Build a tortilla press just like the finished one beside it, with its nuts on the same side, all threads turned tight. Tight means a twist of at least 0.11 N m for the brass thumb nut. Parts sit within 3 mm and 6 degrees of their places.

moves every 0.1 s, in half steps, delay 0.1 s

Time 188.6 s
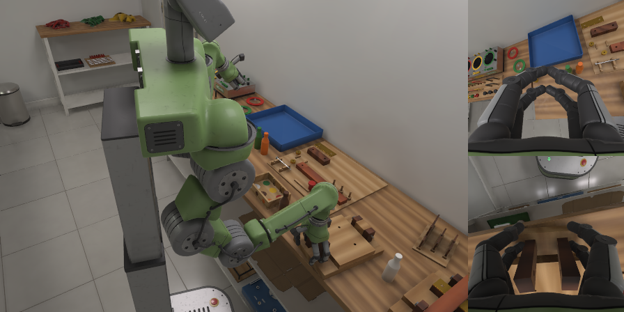C536 R572731428500600501463499593068t518458647i518542646m482546646r482454646e504681393 L510653588549571551538535414000t518509645i518496646m482493646r482506646e473670510

R488500500500508500500m500473496r500530495
R479500503500514500500
R472502507500518500500m500472496r500531495
R470500508500520500500m500472496r500528496
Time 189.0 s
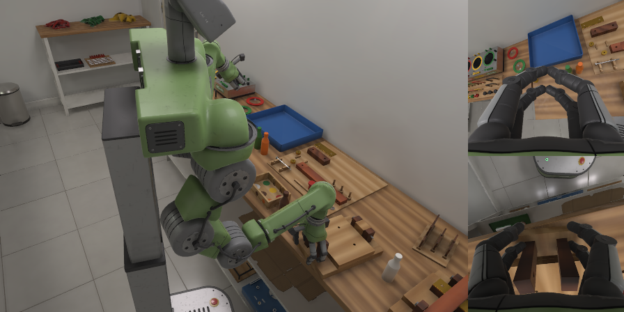C536 R568731429500600501471500596068t518458647i518542646m482532645r482475644e501682392 L511653588549571551538535414000t518509645i518496646m482493646r482506646e473670510

R476498510500520500500m500485497r500495502
R481498511500520500500m500494499r500480504
R486500511501520502500m500506502r500478504
R487500513501520502500m500519503
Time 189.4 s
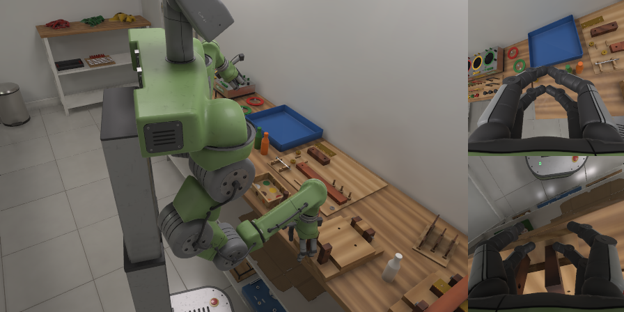C536 R564731431500600500485500599068t518458647i518542646m482520644r482465646e500683391 L510653588549571551538535414000t518509645i518496646m482493646r482506646e473670510

R487498513500518500500m500520503r500493500
R490498511500514500500m500516502
R493498504500508500500
hold
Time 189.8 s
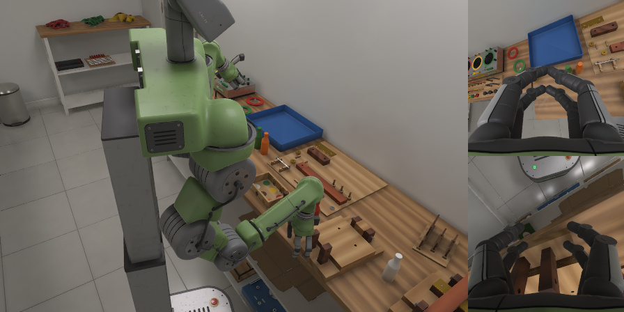C536 R562731434500600500495500600068t518458647i518542646m482541647r482458646e500684391 L510653588549571551538535414000t518509645i518496646m482493646r482506646e473670510

R499500498
hold
R499500498
hold
